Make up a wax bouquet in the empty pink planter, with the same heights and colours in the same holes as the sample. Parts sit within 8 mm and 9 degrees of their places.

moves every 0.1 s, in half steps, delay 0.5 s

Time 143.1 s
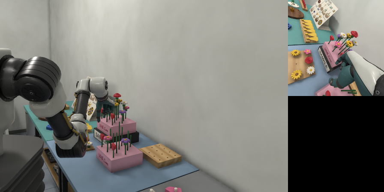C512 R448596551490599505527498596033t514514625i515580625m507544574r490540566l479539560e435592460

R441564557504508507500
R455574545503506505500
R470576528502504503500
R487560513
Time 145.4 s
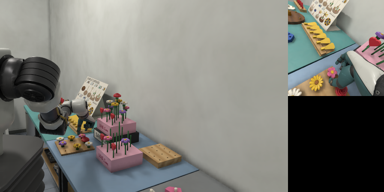C512 R417629582476597510540500592033t515514625i515580625m507544574r490540566l479539560e416577474

Rt500504500i500495500
Rt500504500i500494500
Rt500505500i500499500
Rt501504499i501496499m500500499l500501499
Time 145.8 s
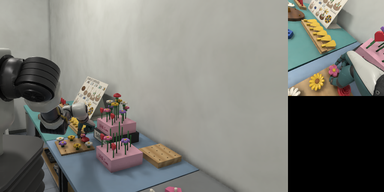C512 R417634582476597510540500592027t515518625i515575625m507544574r490540566l479539560e416577475

Rt501507498i501492498m500500497r500500497l501500498
Ri501491498l501500497
Rt500507499m500500497r500500497l501500497
R499494498i501492499m500500497r500500497
R498480497m500500497r500500497l500500498
R500464496m500500497r500500497l500500498
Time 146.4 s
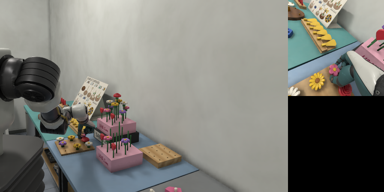C512 R417635582476597510540500592021t515522625i515572626m507544574r490540566l478539560e416577475

R504444491500494500500
R510426482500488500500t501508499m500500497r500501498l500501498
R522420467500478500500
R533424451500468500500
